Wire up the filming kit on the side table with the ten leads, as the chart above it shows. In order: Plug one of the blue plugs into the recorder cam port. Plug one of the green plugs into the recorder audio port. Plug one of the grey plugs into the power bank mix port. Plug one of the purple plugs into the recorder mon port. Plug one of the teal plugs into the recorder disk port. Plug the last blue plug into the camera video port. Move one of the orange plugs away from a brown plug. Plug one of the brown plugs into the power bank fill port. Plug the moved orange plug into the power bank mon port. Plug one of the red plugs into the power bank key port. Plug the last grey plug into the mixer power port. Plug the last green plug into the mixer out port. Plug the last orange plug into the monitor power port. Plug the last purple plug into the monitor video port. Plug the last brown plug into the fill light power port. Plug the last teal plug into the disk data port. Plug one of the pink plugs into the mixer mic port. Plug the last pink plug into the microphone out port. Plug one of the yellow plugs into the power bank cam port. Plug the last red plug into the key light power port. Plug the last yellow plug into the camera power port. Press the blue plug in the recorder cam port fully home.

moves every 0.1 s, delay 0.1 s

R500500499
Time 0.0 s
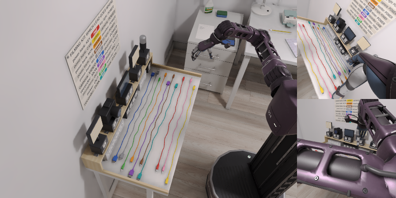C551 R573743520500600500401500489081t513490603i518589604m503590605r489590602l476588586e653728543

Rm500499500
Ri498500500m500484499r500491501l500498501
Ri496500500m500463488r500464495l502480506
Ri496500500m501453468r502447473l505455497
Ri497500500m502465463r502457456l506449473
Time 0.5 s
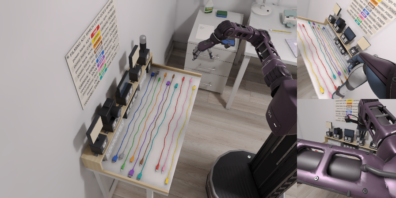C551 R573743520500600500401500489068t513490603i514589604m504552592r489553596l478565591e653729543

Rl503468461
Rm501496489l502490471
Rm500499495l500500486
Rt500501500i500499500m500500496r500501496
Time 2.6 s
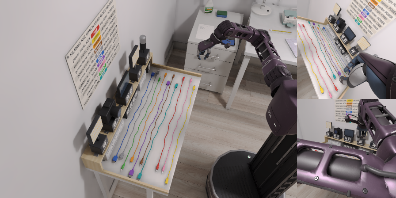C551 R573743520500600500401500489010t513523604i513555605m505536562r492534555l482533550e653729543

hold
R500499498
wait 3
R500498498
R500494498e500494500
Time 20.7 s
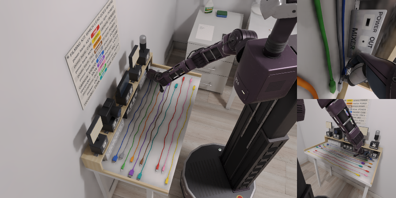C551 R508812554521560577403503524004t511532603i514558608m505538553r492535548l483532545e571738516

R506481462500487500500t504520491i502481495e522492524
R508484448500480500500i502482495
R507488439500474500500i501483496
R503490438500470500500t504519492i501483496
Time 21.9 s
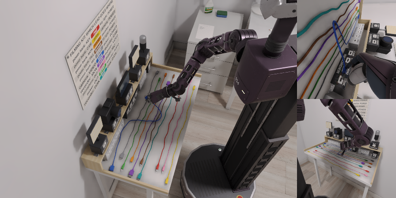C551 R499800490437560550440504420003t511534603i514560608m505538553r492535548l483532545e577732527

R475493447499473500500
R473495453499478500500
R474499470500486500500
R478502486500493500500
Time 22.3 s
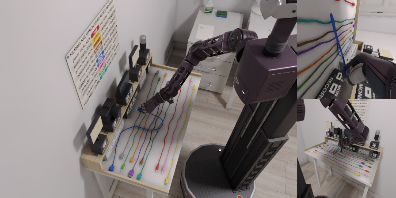C551 R488798472425560529467503406003t511534603i514560608m505538553r492535548l483532545e567732521

R486503497
R492501500
R497500500
hold
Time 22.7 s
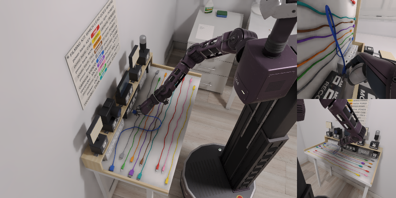C551 R484799471425560527469503405003t511534603i514560608m505538553r492535548l483532545e565733518

hold
hold
hold
R499500500496498502500
R499501501493496503500
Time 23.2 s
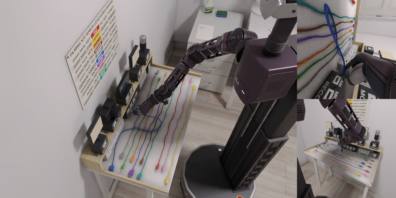C551 R484799471424560526469502405003t511534603i514560608m505538553r492535548l483532545e566734518

R499501502491494504500
R499502504490494504500
R502505508490494503500
R502505508492496502500
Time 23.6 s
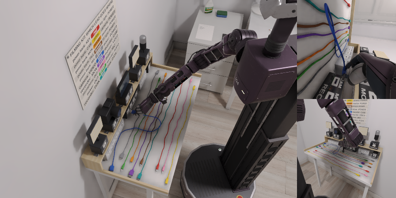C551 R483800472420559512477488403003t511534603i514560608m505538553r492535548l483532545e578745509

R501502505494497502500
R500500502496499502500
hold
hold
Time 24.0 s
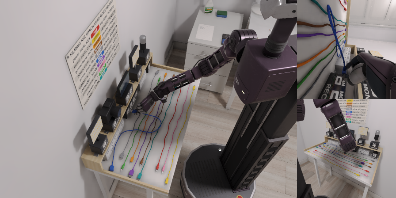C551 R484801474418558504481480404003t511534603i514560608m505538553r492535548l483532545e580747505

hold
hold
hold
R497506500501500501500
R495512501502500502500
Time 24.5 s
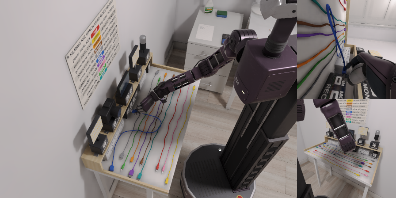C551 R483802474418557505481480404003t511534603i514560608m505538553r492535548l483532545e579748504

R493511501502500503500
R492506501
R493502501
R494501501
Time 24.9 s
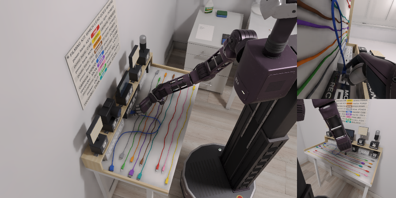C551 R480805475416555505482481403003t511534603i514560608m505538553r492535548l483532545e575748499

R495500502
R495499501
hold
R496499501
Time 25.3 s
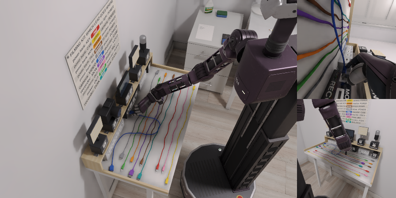C551 R479805475417555505482481403002t513534602i515561608m505538553r492535548l483532545e574748498

hold
hold
Rt501499500i500480495m500499509r500499507l500501505
Rt502512495i503466488m500499507r500499505l500501503
Rt503526486i506456478m500500503r500500502l500502500
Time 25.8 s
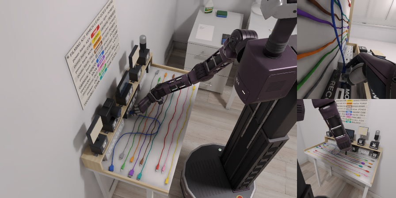C551 R479805475417555505482481403003t514532603i514559608m506536558r492534552l483532548e573748498

Rt504535480i508457476m500500497r500500498l500500498
R496500503501500500500t504536479l500500498
R495500504502499500500t503535479m500500497r500500498l500500498
R494500504502498500500t502533481m500500497r500500498
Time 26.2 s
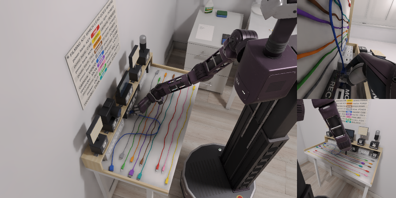C551 R479805475417555505483482403002t515532603i513557607m506537557r492534551l482533546e573747498

R492499504502498500500i509455475r500500498l500501498
hold
Rt501530482m500501498r499501498
hold
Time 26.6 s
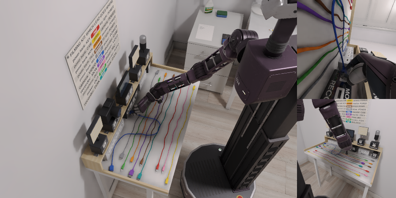C551 R478805475417555503486484402002t515533603i513559607m506537554r492534549l482534544e571747498

hold
R496499501t500530482i508454474r500501499l500501499
R499499500500501500500
R502500499
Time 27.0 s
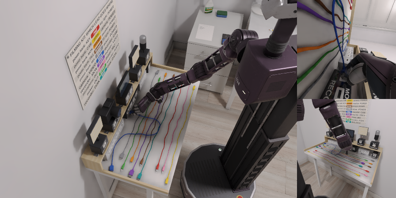C551 R479805475417555503485484402002t514534603i513559607m506538553r491535547l482535543e572747499

R504500498
R507499497
R508498496t503523488i506459481r500501499
R508495497t506515494i504467488m500501499l500501499
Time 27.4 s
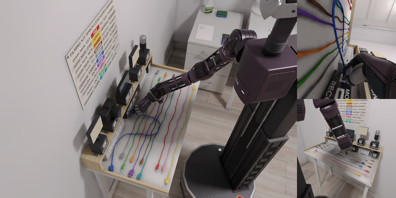C551 R480805475417555504485484403000t505535601i514558607m506538553r492535547l482535543e575748500

R507493498t510512496i502472490
R506491498t513517494i502478492
R505491497t514520493i501481493l500499500
R504493498
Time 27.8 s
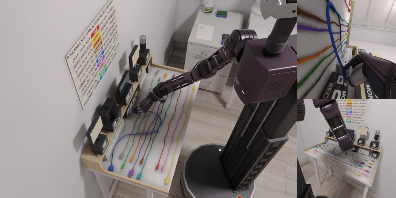C551 R483802474417555504485484402004t503529603i516552607m506539552r492536546l481536542e579747504

hold
R501499499t510522492m500499501
hold
hold
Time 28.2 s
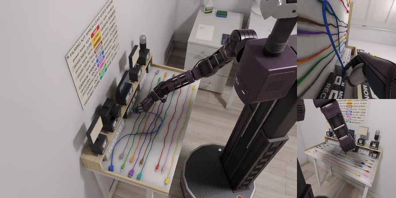C551 R484801474417555504485484402005t508529604i516554607m506538552r492536546l481535542e579747505

Rt509522491
hold
hold
Rl502498503
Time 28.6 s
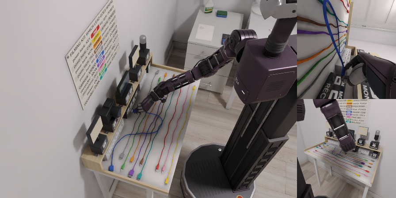C551 R484801474417555504485484402005t512529604i516555607m506538553r492536546l481535542e579747505

hold
Rt504522490l502498503
hold
hold
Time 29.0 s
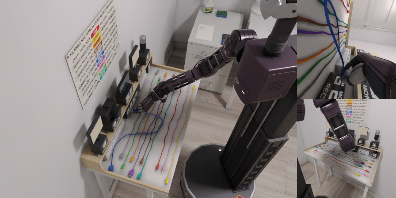C551 R484801474417555504485484402005t513529604i516555607m506538553r492536546l483533545e579747505

Rt503522491
hold
hold
hold
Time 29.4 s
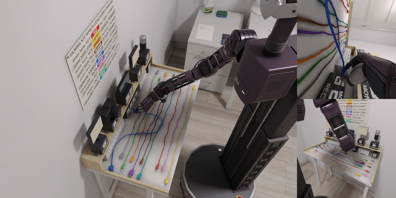C551 R484801474417555504485484402005t513529604i516556608m506538553r492536546l483532546e579747505

R498504498502503502500
R495509496503507504500
R492510496503508505500
R492508498503507505500
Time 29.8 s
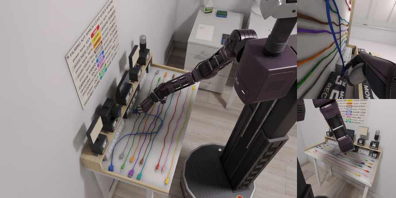C551 R483803474415553508481485403005t513529604i516556608m506538553r492536546l483532546e580749501

R493504500502505503500
R494501501
R494500502
R494500502
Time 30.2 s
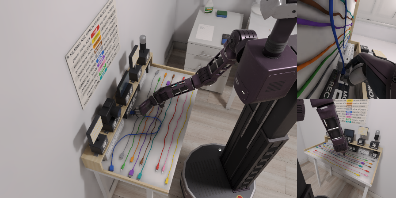C551 R479805474414549516475486404005t513529604i516556608m506538553r492536546l483532546e577750494

hold
hold
hold
Rt500503499i498489497m500499510r500498509l499501505
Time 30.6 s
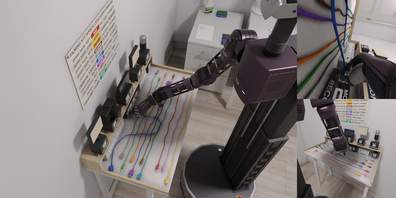C551 R478805474414549516475487404005t513529604i516556608m506538553r492536546l483532546e577750493

R498499500t500509497i499481494m500499508r500498508l499501503
R498499501501499500500t501517494i502473490m500500504r500499504l500501500
R497499502t504528488i506466484m500500497r500500498
R495499503501499500500t505532485i507465482m500500497
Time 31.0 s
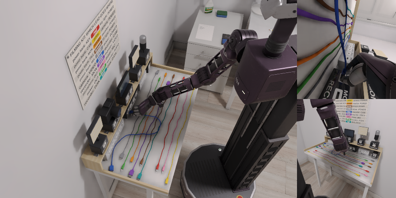C551 R478805474414549515476487404006t512527604i512554607m506537560r492534553l482533548e576750494

R494499504501499500500t505535482i508463479m500500497r500500498l500500498
R493499504501499500500t505534482m500500497r500500498
R492499504501499500500t504533483i507462479r500500498l500500498
Rm500500498r500500498
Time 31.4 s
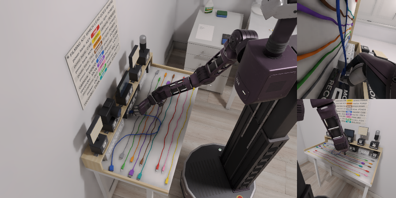C551 R478805474414549514478488403004t512529604i513554607m506537555r492534550l482533545e575749494

hold
Rm500501498r500501498l500501499
hold
hold
R493499502t505535481i507459476r499501499l500501499
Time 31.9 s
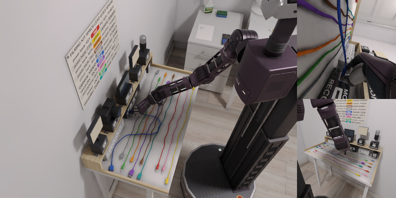C551 R477805475414549513478488403005t512529604i514554607m506538553r492535548l482534544e574749495

R492500501500502500500t505535480i507458475
R491500501501503500500
R492500501t505535480r500501500
Ri508457474
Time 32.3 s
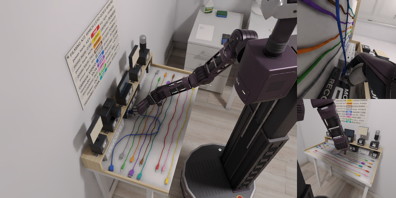C551 R476805475414549515476489403004t512530603i514555607m506538553r491536547l481535543e574749494

hold
hold
R494499502499500501500
hold
R493499502499499501500t504533482i508456474
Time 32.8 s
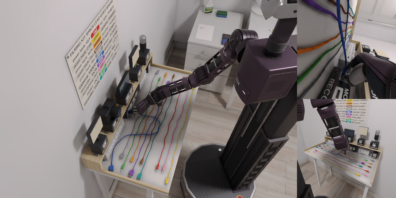C551 R476805475414549515477488403004t512531603i513556607m506538553r491536547l481535543e573749493

R493499503
R493499503500499500500
hold
hold
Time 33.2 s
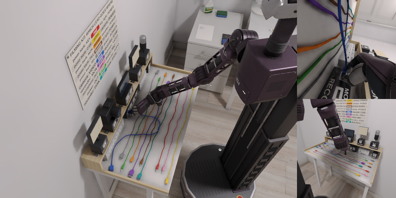C551 R476805475414549513479488403003t512531603i513556607m506538553r491536547l481535543e572748494

R494499501t503525488i506464483
R496499500t501509497i502487497
R498499499500500500500t500499500i500501500
R500499499t500497500i500503500
R502497499t500496500i499505499
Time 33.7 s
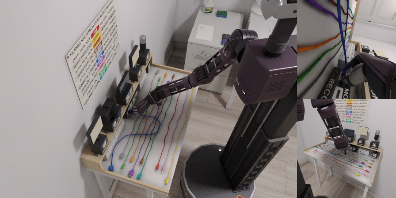C551 R476805475414549513478488403006t512529604i514558607m506538553r491536547l481535543e573749494

R505493498t500490500i499505498m500499504r500498502l501498502
R510486496i499502498m500500505r500499502l500499502
R515479494t500495501i499499499m499500506r500498505l500499505
R527472491i500497500m499500505r500500504l500499504
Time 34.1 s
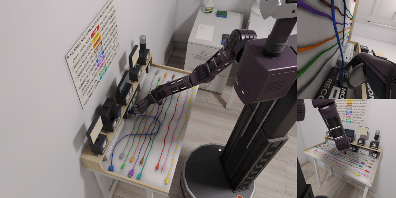C551 R479801474414549513478488403017t512520604i513562605m506537557r492535549l482534545e579749501

R539468486m500499504r500500503l500500502
R547473483r500500502l501500501
R547481483t501500500m500500502l501500501
R536489486i500499500r500500502e512487523
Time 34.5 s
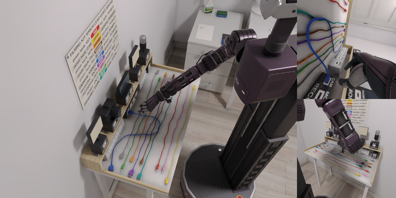C551 R492791470414549513478488403016t512520605i513560606m505536561r492534553l482533548e586743517

R522494490l500500501e507493511
R510497495l500500501
Rr500500501
hold
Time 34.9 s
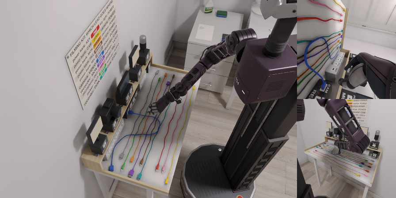C551 R503788466414549513478488403015t513520605i513559606m505536562r492534555l482533549e590739523

Rr500499501
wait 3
R499500498
hold
hold
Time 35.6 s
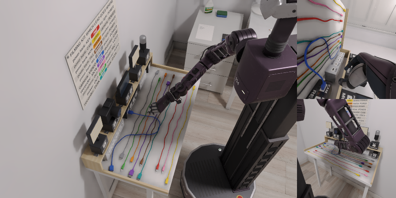C551 R503788466414549513478487403015t513520605i513559606m505536562r492533556l482533550e590739523

hold
hold
B504505502
B510514506
B516525511
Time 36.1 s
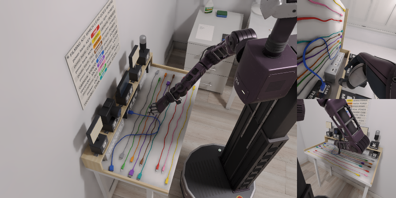C551 R502788463414549512479487403015t513520605i513559606m505536562r492533556l482533550e588739520

B522535515
B528542518
B532547520
B534551522
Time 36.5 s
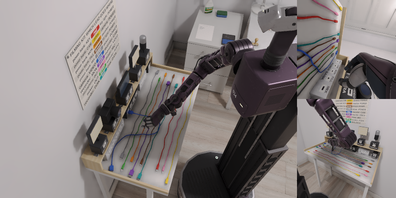C551 R493788436413549508484488402015t513520605i513559606m505536562r492533556l482533550e576739498

B535554523
B535553523
B533550522
B530546520
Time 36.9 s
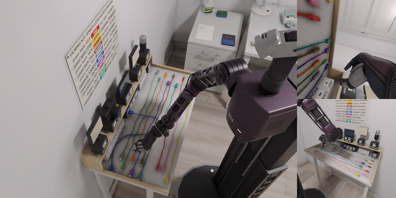C551 R484788404413549502490488401015t513520605i513559606m505536562r492533556l482533550e566739476

B526539517
B521531514
B515523510
B508513505
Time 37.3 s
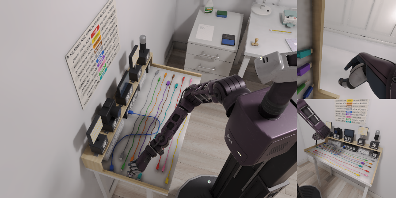C551 R479788378413549498495488401015t513520605i513559606m505536562r492533556l482533550e555739449

hold
hold
hold
hold
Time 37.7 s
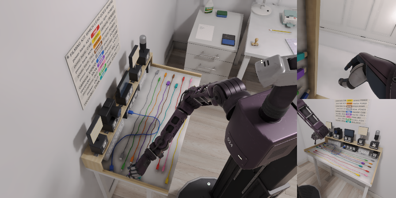C551 R479788378413549497496487401015t513520605i513559606m505536562r492533556l482533550e555739448

hold
R500500500500502498500t500505500i500495500
R499501505500505495500t500506499i500493499r500500499
R498502511499511490500t500504500i500496500r500501500
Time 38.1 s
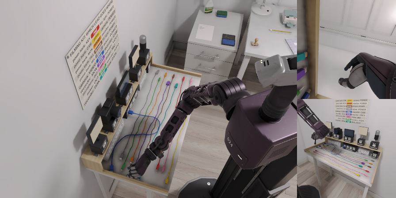C551 R479789378414552500492488401010t513523604i513555606m505536562r492533556l482533550e553738449

R497504514498516485500t500507498i501492498m500500499r500500499
R497505515497519480500t500500501i499500500m500500501r500500501
R498504515496522478500i500501500m500500501r500500501
R498504515494523477500r500500501
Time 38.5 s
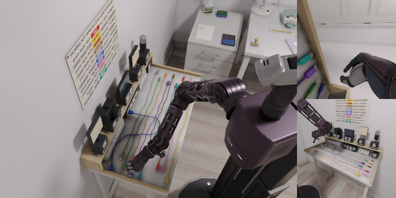C551 R478791384429569515469488406005t513526604i513551605m505536562r492534556l482533550e547734451

R497504514491523478500t500499500r500500499
R497503514489523479500r500500499
R497503514488523480500m500500499
R497503514486523482500
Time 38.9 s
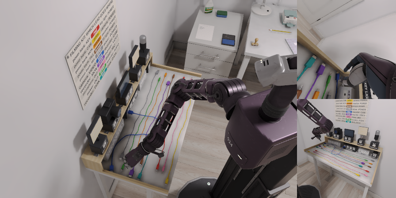C551 R478793391464591523434493425008t513525605i513553605m505537563r492534555l482533550e541730452

R496504515484524483500
R497504515483524484500
R497503515482523486500
R498504515481523488500
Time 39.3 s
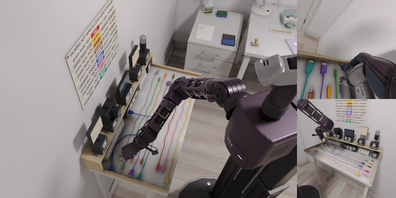C551 R477795397492599507412496453008t513525605i513553605m505537562r492534555l482533550e541728454

R498505516479523490500
R499505517478523492500e509497509
R500505517478523493500
R500506518478523495500
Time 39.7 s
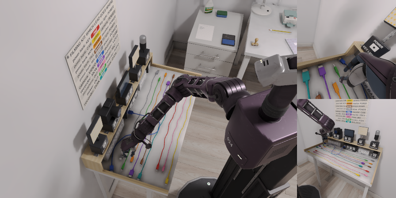C551 R477797403503597477401499485008t513525605i513553605m505537562r492534555l482533550e545727457

R500507518478523497500
R500508519477523499500
R500509519478523501500
R498513515481520503500
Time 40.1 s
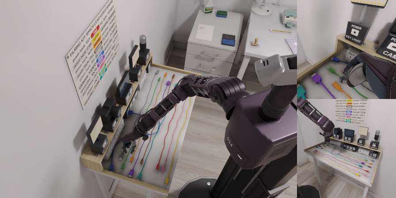C551 R476800409495587450401502513008t513525605i513553605m505537562r492534555l482533550e551730458

R496515508485516503500
R495513498492509502500
R495508491
R497504491
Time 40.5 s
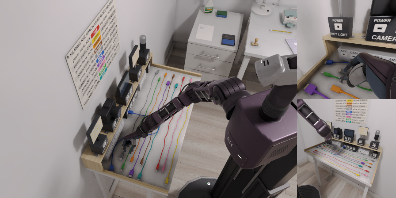C551 R474804411483576438405504531008t513525605i513553605m505537562r492534555l482533550e557736454

R499501495500500500500
hold
hold
hold
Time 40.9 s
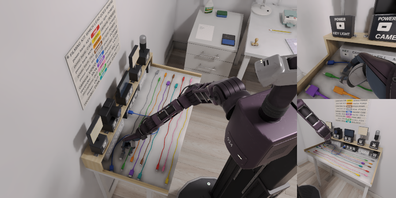C551 R473805410482576438405504531008t513525605i513553605m505537562r492534555l482533550e557738452

R498501491
R495503482
R491507471
R489510467
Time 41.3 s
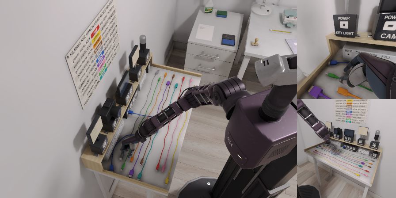C551 R472806405482576438405504531008t513525605i513553605m505537562r492534555l482533550e556739449

R492514475
R497515487501500500500
R500514497
R500511500
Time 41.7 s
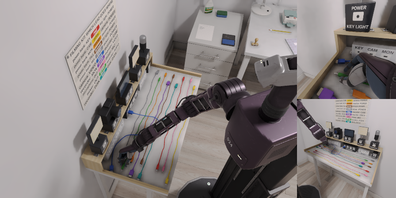C551 R469812397482577438405503531008t513525605i513553605m505537562r492534555l482533550e553745439

hold
hold
R501502499
Rr500500501
